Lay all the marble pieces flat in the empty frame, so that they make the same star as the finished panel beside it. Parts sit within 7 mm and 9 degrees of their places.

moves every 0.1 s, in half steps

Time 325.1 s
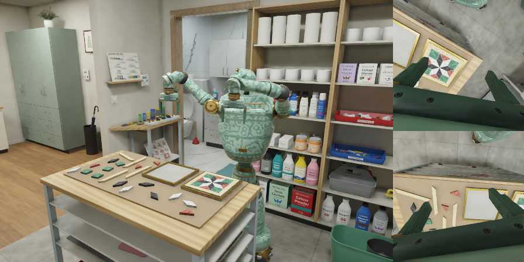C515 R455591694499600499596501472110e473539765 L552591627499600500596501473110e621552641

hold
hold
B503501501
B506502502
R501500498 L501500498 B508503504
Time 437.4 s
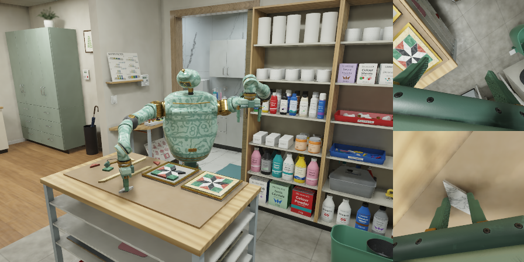C515 R409668575500600500461500592033e402596645 L574592632499600500599501514110e609561691

R501474502
R503450503
R517450516500502500500
R534464532
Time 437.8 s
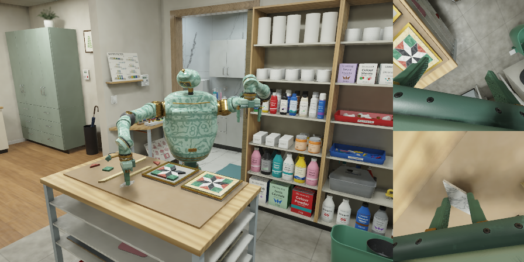C515 R411659577500600499462501592033e398591646 L574592632499600500599501514110e609561691

R554478551500504500500
R572488569499506498500e462466519
R584494580501508498500
R589498585502508499500
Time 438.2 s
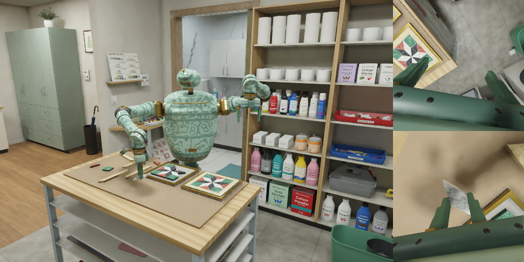C515 R425657589500600498466502594033e389584651 L574592632499600500599501514110e609561691

R592500586502508499500
R593500585502510499500
R593500585502510499500e522478489
R592500586502508499500e528474488
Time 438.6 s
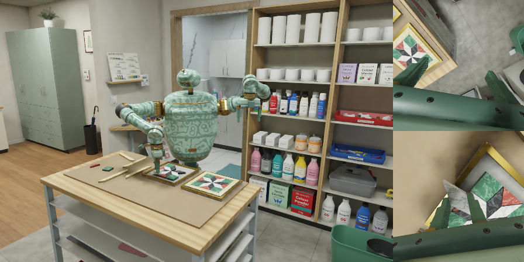C515 R447657610500600498473502596033e391579651 L574592632499600500599501514110e609561691

R592500588502508499500e539478483
R592500586502508499500e546480480
R585504577502508499500
R574508568501506498500
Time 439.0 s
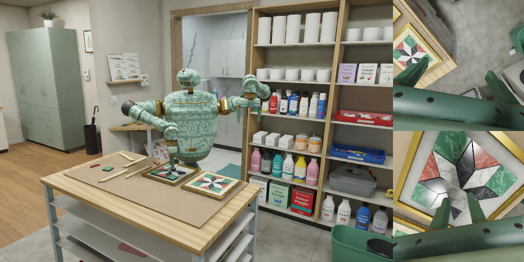C515 R464657625500600498478501598033e401575646 L574592632499600500599501514110e609561691

R555514553501504498500
R537514535
R520508519500502500500
R506502507500502500500
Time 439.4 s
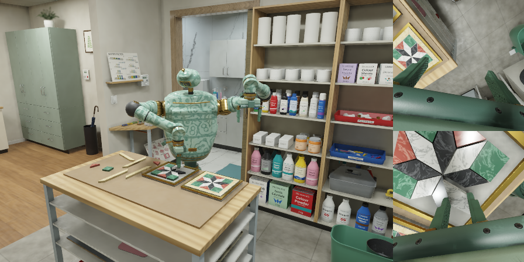C515 R473660634500600499480501598033e408575644 L574592632499600500599501514110e609561691

hold
hold
hold
R500504500
R500510500
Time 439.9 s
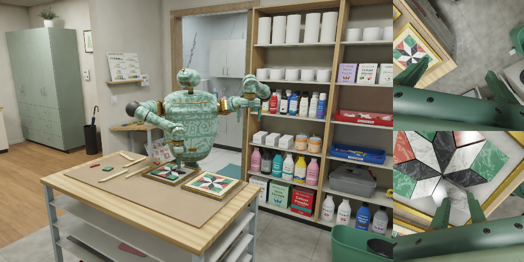C515 R473661634501600499481501598033e408576644 L574592632499600500599501514110e609561691

R500514500
R498514501
R496512499
R493508498
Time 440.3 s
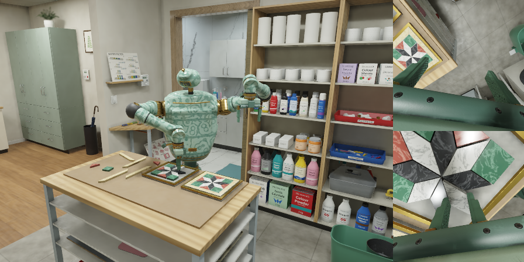C515 R473664633500600499481501598033e408578643 L574592632499600500599501514110e609561691

R496504499
R498502501500500500510
R500500500500500500507
R500498500
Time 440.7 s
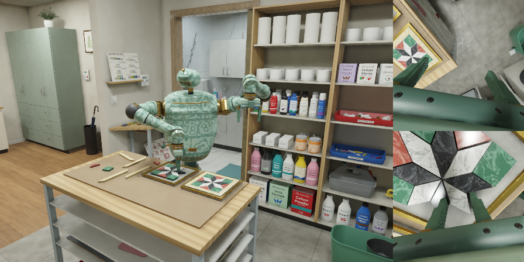C515 R472665633501600499481501598041e408578643 L574592632499600500599501514110e609561691

hold
hold
hold
R500486500
R500472500
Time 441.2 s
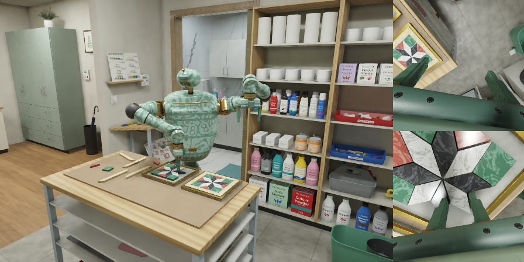C515 R472664633501600499481501598040e407578644 L574592632499600500599501514110e609561691

R501460502
R501452502
R499458502
R498472501
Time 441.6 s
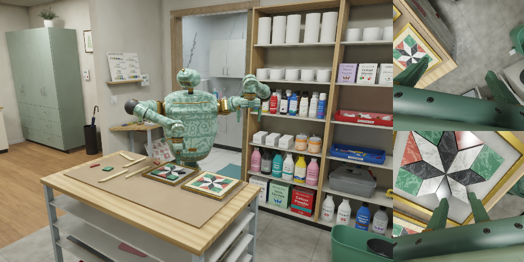C515 R472655633501600499481501598040e406572645 L574592632499600500599501514110e609561691

R500486500
hold
hold
hold
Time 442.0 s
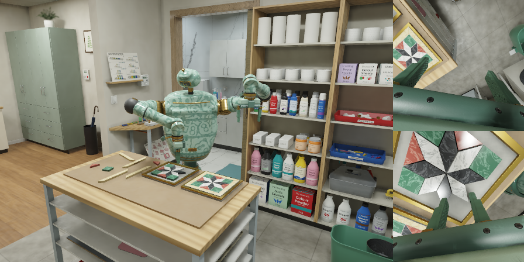C515 R472653633501600499481501598040e406571645 L574592632499600500599501514110e609561691

B500501496
B501506485
B502512469
B503517454
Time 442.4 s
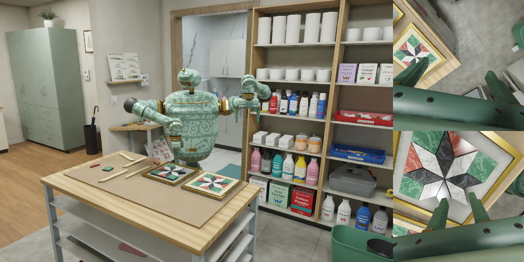C515 R469653634500600499487501599040e404571649 L570592627499600500600501507110e609561685

B504521443
B505524435
B505525432
B505525434
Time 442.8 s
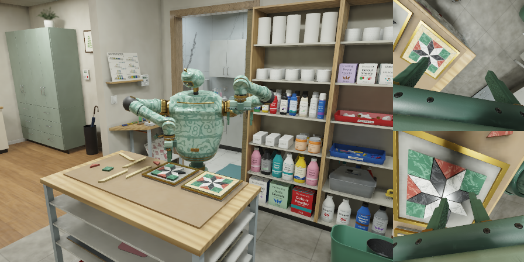C515 R459653639500600499507501600040e398571666 L556592612499600500599501487110e606561662

B505523439
B504519448
B503514461
R499498502 B502508476
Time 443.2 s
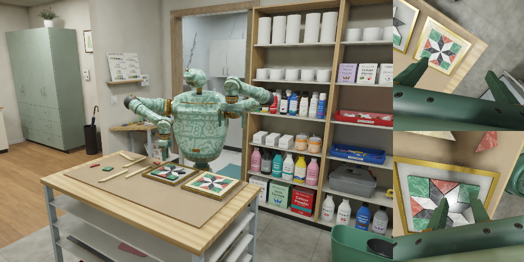C515 R452653643500600499521501598040e396571680 L545592602499600500596501473110e600561643

hold
hold
hold
hold
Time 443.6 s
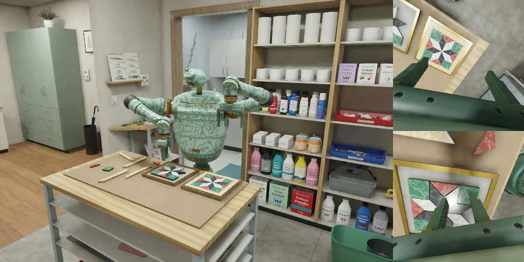C515 R451653644500600499522501598040e396571682 L544592602499600500596501473110e600561641

hold
R478500504500512500500
R452500508500526500508
R422502512500540500500
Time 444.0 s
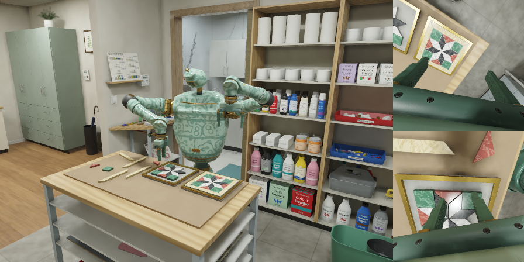C515 R444653645500600499535501594048e392571685 L544592602499600500596501473110e600561641

R400504514500552500500
R385504514500560500500
R378504517500564500500
R376504517500566500500e449522582
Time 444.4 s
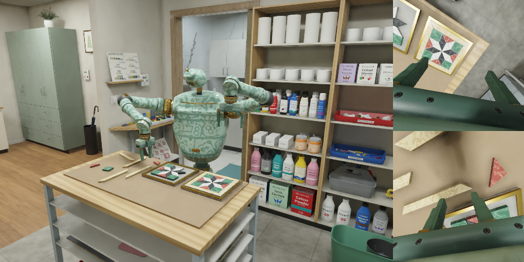C515 R419654648501600499573500568048e380572701 L544592602499600500596501473110e600561641

R376504517501566502500e460532576
R375504515501566502500e467530572
R375506515501566502500e476526561
R375504515501566502500
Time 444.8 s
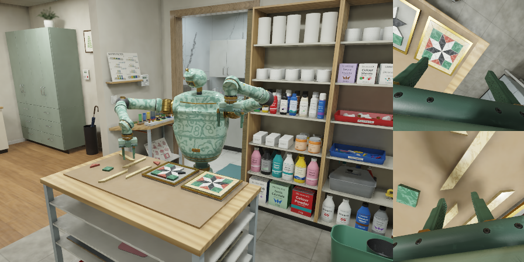C515 R391655651500600499597500524048e372579717 L544592602499600500596501473110e600561641

R376504517501564502500
R376504517500564500500e491520534
R375504515500566500500e494518523
R375504515501566502500
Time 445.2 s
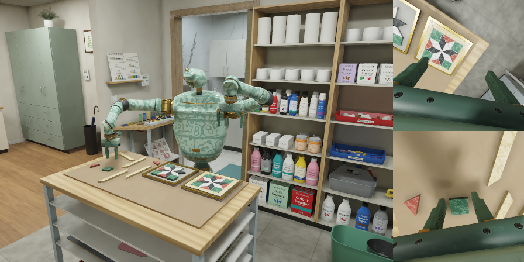C515 R363656655501600499596499474048e370582725 L544592602499600500596501473110e600561641

R379504514501564502500
R389502511501560502500
R401504510501552502500
R425512507499540502500
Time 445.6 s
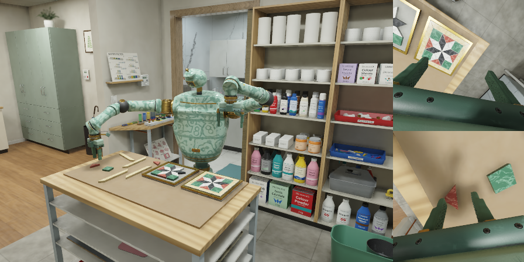C515 R342657658501600500579499439048e370584722 L544592602499600500596501473110e600561641

R449520504499528502500
R473514501
hold
R501498498501500502500
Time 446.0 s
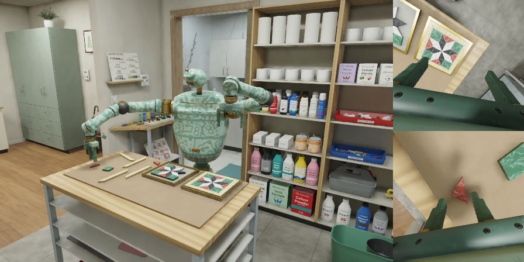C515 R335660658500600499571499429048e371587719 L544592602499600500596501473110e600561641

R502498499
hold
R500504500
R498522501
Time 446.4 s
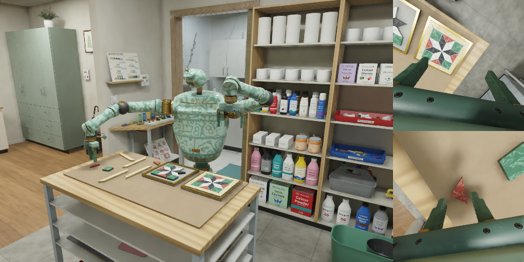C515 R335661658500600499571500429048e371587718 L544592602499600500596501473110e600561641

R499540502
R499536502498500501500
R500522500
hold
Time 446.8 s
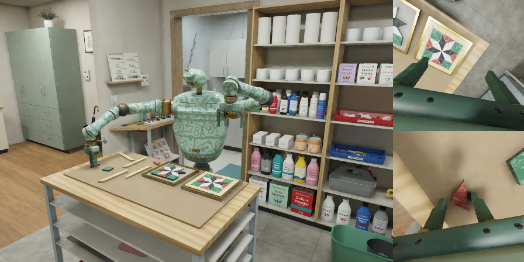C515 R335668658500600499571499429048e372590717 L544592602499600500596501473110e600561641

hold
R500500500500500500477
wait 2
R501500502
hold
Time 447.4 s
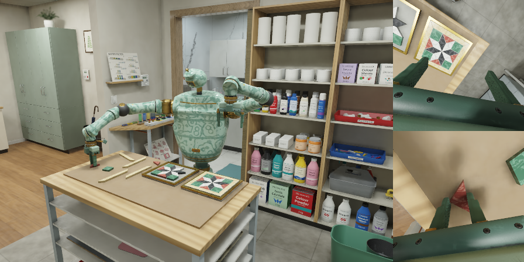C515 R335668658500600499571499429032e372590717 L544592602499600500596501473110e600561641

R501500502500500500490
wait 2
R500474500
R504452501e496472509
R524450497500492500500
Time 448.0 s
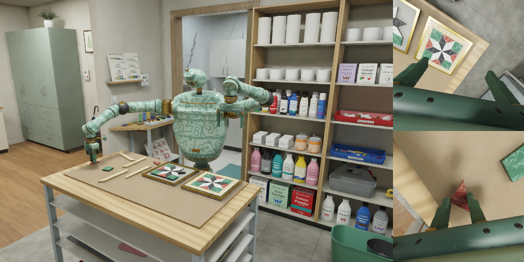C515 R336662658500600499571499430032e371587718 L544592602499600500596501473110e600561641

R551462496500482500500
R579478492502470499500
R604488486502462499500
R620494484500456500500
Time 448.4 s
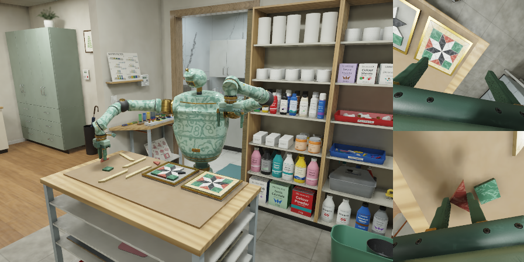C515 R355658656499600499586501449032e370583724 L544592602499600500596501473110e600561641

R629496484499452498500
R635498484501450498500e503490489
R635500484501450498500e507484473
R633500484499452498500
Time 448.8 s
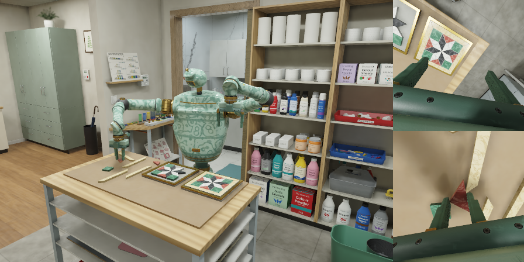C515 R380657653499600499598501480032e371581722 L544592602499600500596501473110e600561641

R635500484499450498500
R634500482501450498500
R632500482501452498500
R633500484499450498500
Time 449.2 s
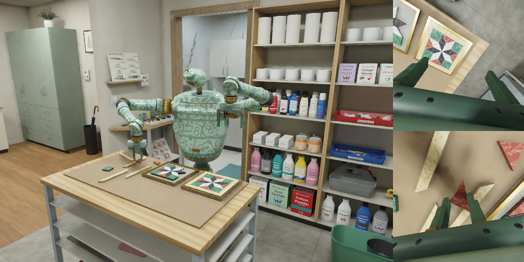C515 R412657648499600499598501521032e375580709 L544592602499600500596501473110e600561641

R633498484499450498500e543490417
R635500484500452500500e555486409
R634500482500452500500
R632498482499450498500
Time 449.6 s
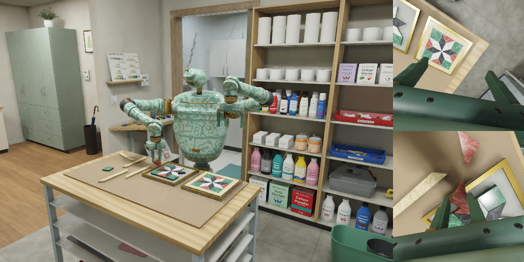C515 R442657645499600499583501556032e387577689 L544592602499600500596501473110e600561641

R631500485499452498500
R621502486499456498500
R604508486499462498500
R580512489499470498500
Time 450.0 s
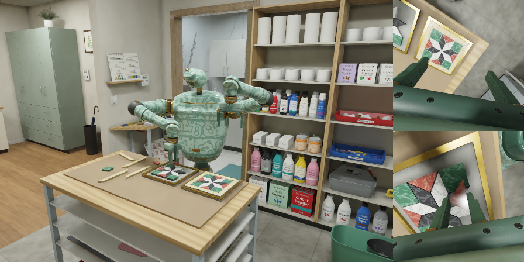C515 R467659642500600499561501579032e404579674 L544592602499600500596501473110e600561641

R557512494499480498500
R528508496499490498500
hold
hold
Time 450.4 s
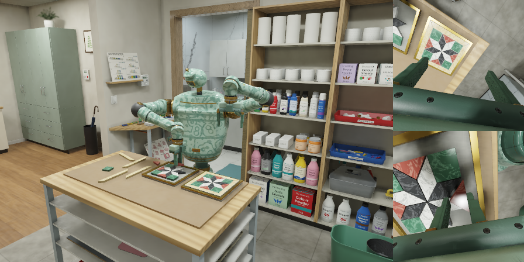C515 R472660641501600499556501583032e409581670 L544592602499600500596501473110e600561641

hold
R502506501
R502512501
R500514500
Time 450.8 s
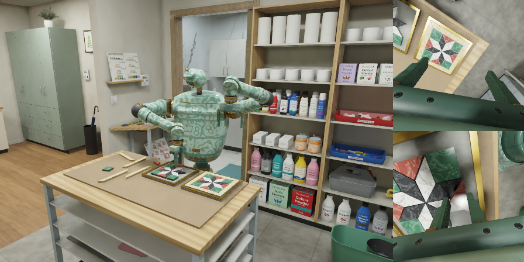C515 R472662641501600499556501583032e410582670 L544592602499600500596501473110e600561641

R498514501
R498512501
R497508497
R499504496
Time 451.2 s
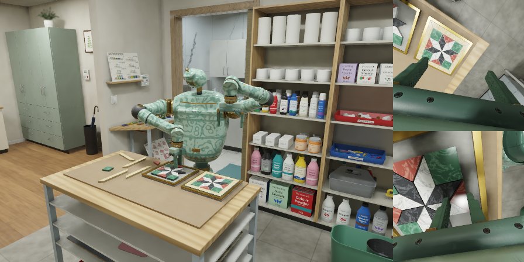C515 R472664641501600499556501583032e410584670 L544592602499600500596501473110e600561641

R500502500500500500510
R501500502500500500508
hold
hold
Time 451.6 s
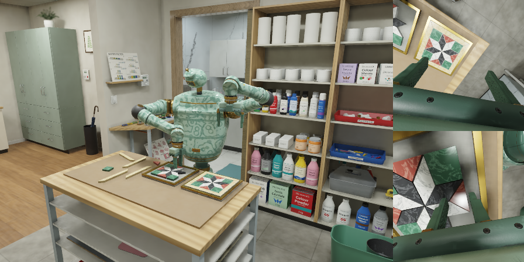C515 R472665641501600499556501583040e410585670 L544592602499600500596501473110e600561641

hold
hold
R500474500
R496452501500502500500
R482456509501512502500
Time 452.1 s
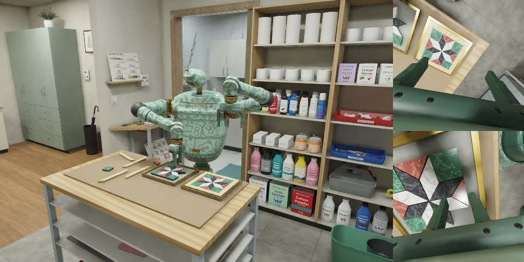C515 R471658641500600499557501582040e409581670 L544592602499600500596501473110e600561641

R464470519500522500496
R439486526500536500500
R421496535502550499500
R408498541502558499500
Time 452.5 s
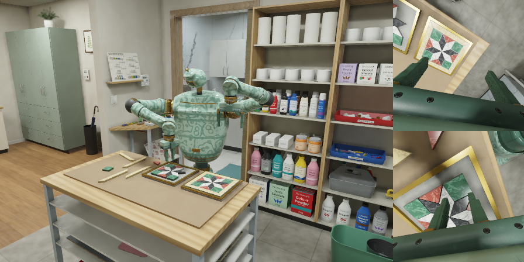C515 R456656647501600499580500560036e398576678 L544592602499600500596501473110e600561641

R402500543500560500500
R400500544501562502500
R398498544502562501500
R398500544502562501500
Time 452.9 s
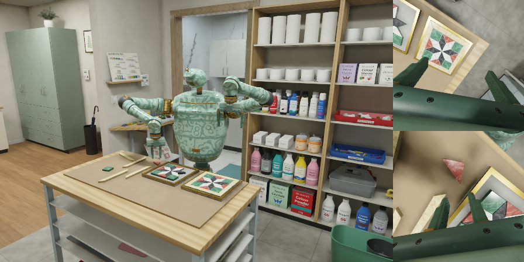C515 R434656656501600499598500517036e383574696 L544592602499600500596501473110e600561641

R400500544501562502500
R400500544501562502500e450524606
R400500544501562502500e456532608
R407500539501558502500e471536600
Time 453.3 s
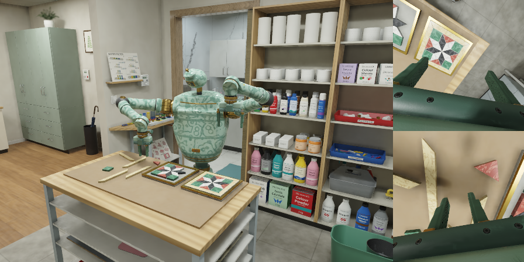C515 R412656666500600498596499471036e372578719 L544592602499600500596501473110e600561641

R418500534501550502500
R437500527502538501500
R457500519501526502500
R478500509501512502500
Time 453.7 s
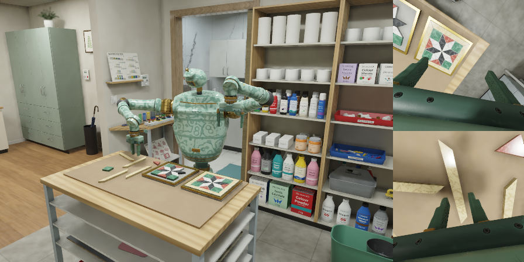C515 R401656670500600499585500448036e369583734 L544592602499600500596501473110e600561641

hold
R500498500500500500500
hold
R501502502
R501520502
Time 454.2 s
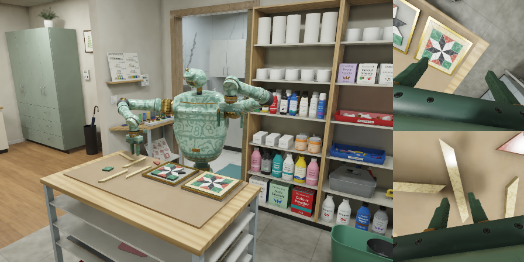C515 R400656671500600499585500447036e369583734 L544592602499600500596501473110e600561641

R500538500
R498546501
R498544501
R501532502
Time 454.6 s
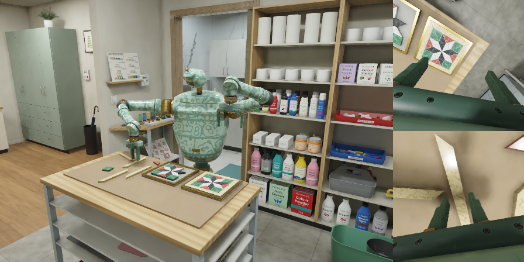C515 R399665671500600499585500447036e369586732 L544592602499600500596501473110e600561641

R501520502
R500508500
R500502500
hold
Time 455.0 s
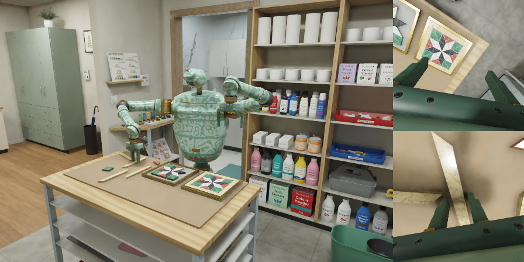C515 R400668671500600499585500447036e369587731 L544592602499600500596501473110e600561641

R501500502500500500477
hold
hold
hold
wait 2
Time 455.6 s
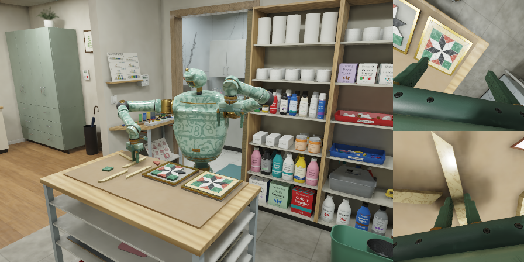C515 R400668671500600499585500447022e369587731 L544592602499600500596501473110e600561641

R500474500
R504450499
R521450486
R542462471
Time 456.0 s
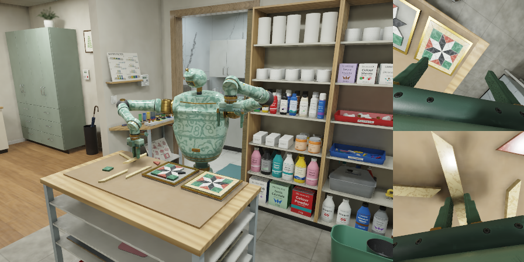C515 R403660669500600499585500447022e369584731 L544591602499600500596501473110e600561641

R567476449500502500500
R587488433
R600494427500502500500
R605498424
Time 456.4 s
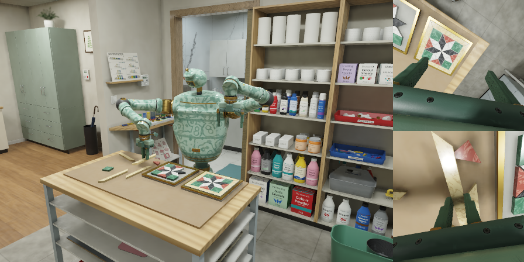C515 R422657654499600500584500446022e375580709 L544592602499600500596501473110e600561641

R600502427498502499500
R590506436498502499500
R567510451
R547512468
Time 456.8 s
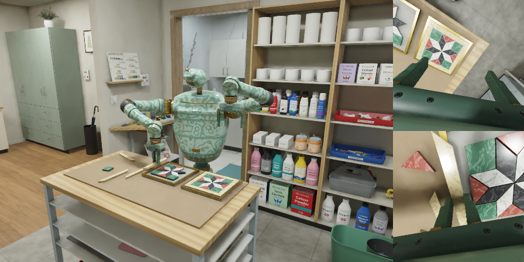C515 R438659642499600499583500445022e388579688 L544592602499600500596501473110e600561641

R523508485
R505502496
hold
hold
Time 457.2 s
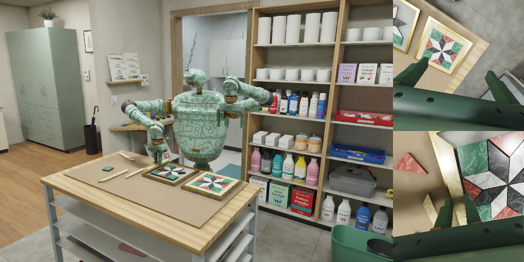C515 R441660640500600499583499445022e390580685 L544592602499600500596501473110e600561641

hold
hold
R500506500
R500512500
R500514500
